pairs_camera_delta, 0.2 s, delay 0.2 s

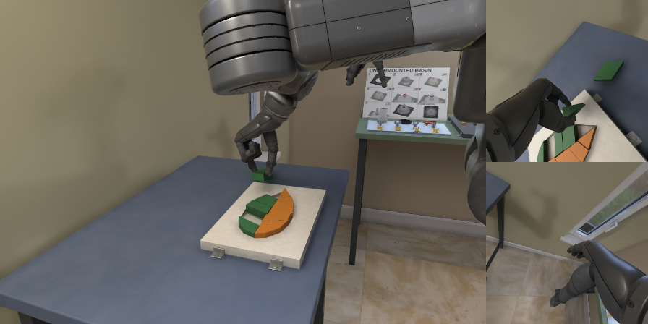R 404 -260 1108, 3 94 33, -76 -19 62, 96, tips 15 -12 123, 21 106 124, 4 106 125, -13 107 122, -28 104 102. L 38 17 766, 11 96 24, 86 3 -51, 10, tips 15 -27 124, 16 -59 125, 7 -45 63, -10 -42 56, -22 -42 51. Camera 1201, -3 -94 -33

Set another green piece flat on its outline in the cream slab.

R: position x=+0 y=+0 z=+0 rotation rx=+0.1 ry=+0.0 rz=+0.0 | L: position x=+31 y=+20 z=-23 rotation rx=-1.8 ry=+8.0 rz=+0.9 grip=-10 thumb thumb_x=+1 thumb_y=-11 thumb_z=-3 index index_x=+1 index_y=+10 index_z=-4 middle middle_x=+0 middle_y=+0 middle_z=+0 ring ring_x=+0 ring_y=+0 ring_z=+0 little little_x=+0 little_y=+0 little_z=+0
